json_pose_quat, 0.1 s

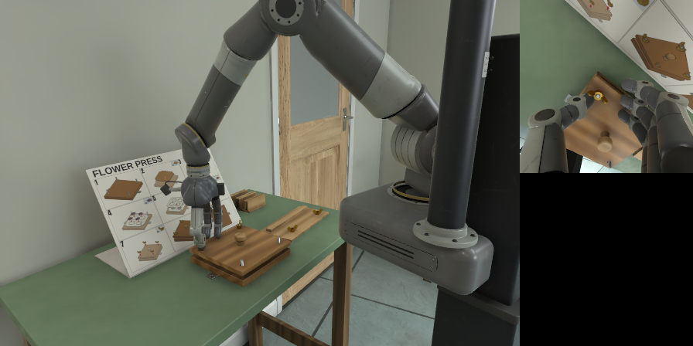R 492 313 869, 0 0 -100, 77 -64 0, 43, tips 0 -33 175, 30 33 178, 0 34 178, -30 33 178. Base. Camera -293 671 1279, 79 -55 -27, -58 -81 -3
{"arm": {"position": [0.492, 0.313, 0.869], "rotation": [0.001, 0.906, 0.423, 0.001], "gripper": 0.043, "thumb": [0.000, -0.033, 0.175], "index": [0.030, 0.033, 0.178], "middle": [0.000, 0.034, 0.178], "ring": [-0.030, 0.033, 0.178]}, "base": [0.000, 0.000, 0.000]}

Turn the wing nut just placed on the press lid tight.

{"arm": {"position": [0.511, 0.325, 0.869], "gripper": 0.046, "thumb": [0.000, -0.037, 0.176]}, "base": [0.000, 0.000, 0.001]}
